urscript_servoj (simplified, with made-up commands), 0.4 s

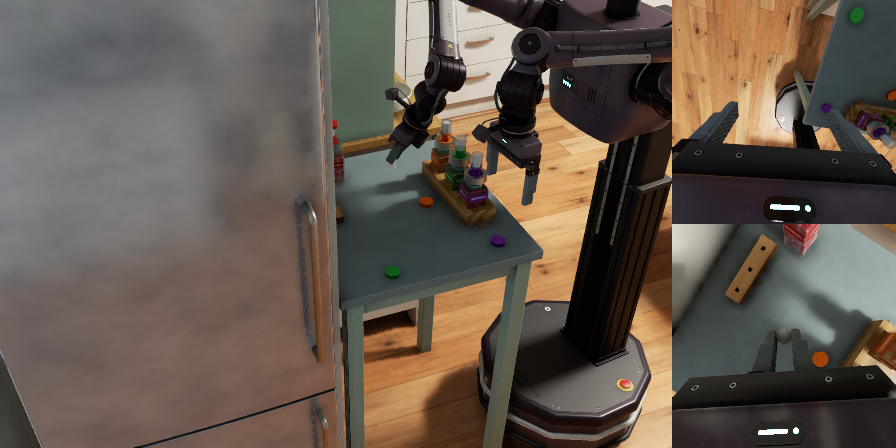R joints 118 21 -126 101 -78 1 42, 524 -194 1041, 24 -37 -90, -85 -53 -1, 17. L joints 145 33 -134 100 -75 41 145, 488 217 1194, 0 0 -100, 0 -100 0, 110. Torso joints 800. Base. Camera 1314 1222 2058, -32 -73 -60, -91 42 -3
right: servoj([2.0600, 0.3626, -2.2069, 1.7678, -1.3561, 0.0220, 0.7404])
right: rq_move(215)
left: servoj([2.5264, 0.5760, -2.3354, 1.7451, -1.3051, 0.7207, 2.5310])
left: rq_move(0)
set_torso([0.800])
set_base([0.000, 0.000, 0.0000])

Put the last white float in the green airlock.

right: servoj([2.3688, 0.2720, -2.2681, 2.1007, -1.2986, 0.3416, 1.2321])
right: rq_move(224)
left: servoj([2.5252, 0.5751, -2.3353, 1.7444, -1.3038, 0.7197, 2.5314])
set_base([0.000, 0.000, 0.0002])
